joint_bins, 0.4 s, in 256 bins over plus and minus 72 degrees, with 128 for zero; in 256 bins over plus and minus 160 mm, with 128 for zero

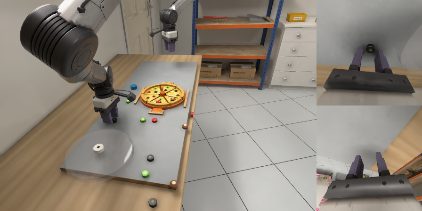R joints -5 69 -51 126 35 -65 19, 208 -341 127, -1 0 -100, 64 -77 0, 35. L joints 39 47 -97 102 41 -59 67, 314 242 38, 0 0 -100, 8 100 0, 34. Torso joints 581. Base. Camera -70 800 495, 26 -80 -54, -96 -27 -6

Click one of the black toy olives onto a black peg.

128 128 128 128 128 128 128 95 127 127 128 127 128 129 128 32 128 128 128 128
